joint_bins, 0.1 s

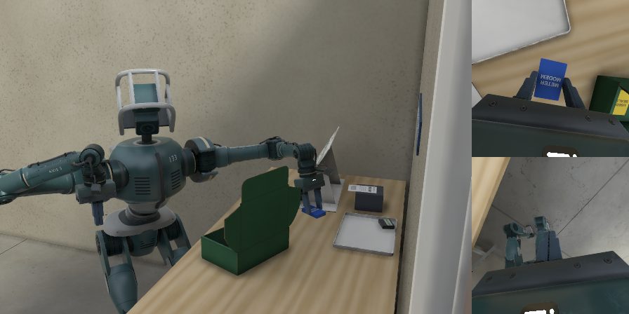R joints 116 71 -84 130 117 -108 63, 301 -271 169, 1 0 -100, 0 -100 0, 0. L joints 98 82 -85 101 86 -89 27, 450 462 99, 26 5 -97, 14 -99 -1, 50. Torso joints 248. Base. Camera 1664 -602 768, -82 50 -28, 52 85 -1

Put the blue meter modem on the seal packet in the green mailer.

128 128 128 128 128 128 128 12 129 126 132 142 131 122 144 110 128 128 128 128
